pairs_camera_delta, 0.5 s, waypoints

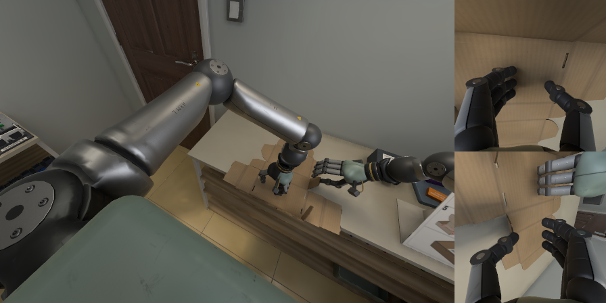R 365 96 642, -60 20 78, -63 -71 -31, 39, tips 0 -29 144, 23 28 146, 0 28 147, -23 28 147. L 186 140 696, -9 59 80, -88 -43 22, 47, tips 0 34 145, 23 -31 146, 0 -31 146, -23 -33 146. Base. Head 30 50. Camera 1447, 0 -64 -77

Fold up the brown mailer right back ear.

R: position x=-57 y=+0 z=+49 rotation rx=-5.2 ry=+6.6 rz=-5.4 grip=+1 thumb thumb_x=+0 thumb_y=-2 thumb_z=+2 index index_x=+0 index_y=+0 index_z=+0 middle middle_x=+0 middle_y=+0 middle_z=+0 ring ring_x=+0 ring_y=+0 ring_z=+0 | L: position x=-1 y=+6 z=+6 rotation rx=+0.4 ry=-0.6 rz=+0.6 grip=+10 thumb thumb_x=+0 thumb_y=+0 thumb_z=+0 index index_x=+0 index_y=-11 index_z=+3 middle middle_x=+0 middle_y=-10 middle_z=+2 ring ring_x=+0 ring_y=-7 ring_z=+1 | base forward=+0 left=+0 turn_left=+0.0
